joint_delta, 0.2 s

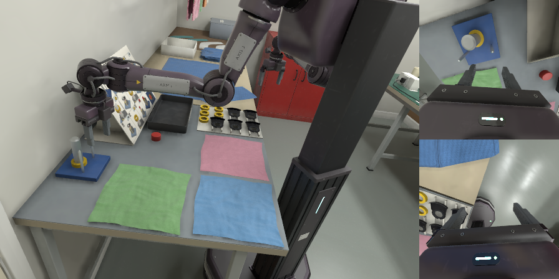R joints 14 -9 17 87 -57 -105 41, 494 -213 148, 0 0 -100, 0 -100 0, 110. L joints 4 14 67 81 18 -96 -43, 214 656 121, 0 0 -100, 68 -73 0, 60. Torso joints 900. Base. Camera -538 678 606, 73 -41 -55, -42 -90 12

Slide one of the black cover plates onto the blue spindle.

L493469493530465502454500 B500500500
